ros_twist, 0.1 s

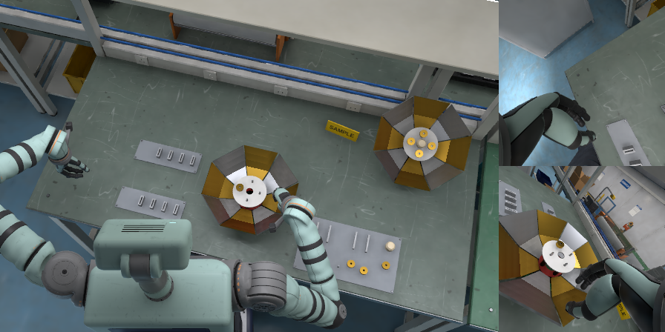R 332 -297 165, 1 0 -100, 95 31 1, 31, tips 13 17 104, 20 61 105, 5 61 105. L 428 320 217, -1 -59 -80, 15 -80 59, 16, tips 13 -25 105, 20 -54 105, 6 -54 106. Base. Camera -234 -222 1718, 41 1 -91, 0 -100 -1

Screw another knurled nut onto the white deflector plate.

right_twist: {linear: {x: -0.119, y: -0.192, z: -0.012}, angular: {x: 0.05, y: 0.05, z: 0.68}}
right_gripper: {position: 0.031}
right_thumb: {thumb_x: 0.000, thumb_y: 0.000, thumb_z: 0.000}
right_index: {index_x: 0.000, index_y: 0.000, index_z: 0.000}
right_middle: {middle_x: 0.000, middle_y: 0.000, middle_z: 0.000}
left_twist: {linear: {x: 0.000, y: 0.000, z: 0.000}, angular: {x: 0.00, y: 0.00, z: 0.00}}
left_gripper: {position: 0.017}
left_thumb: {thumb_x: 0.000, thumb_y: 0.000, thumb_z: 0.000}
left_index: {index_x: 0.000, index_y: 0.000, index_z: 0.000}
left_middle: {middle_x: 0.000, middle_y: 0.000, middle_z: 0.000}
cmd_vel: {linear: {x: 0.000, y: 0.000}, angular: {z: 0.00}}
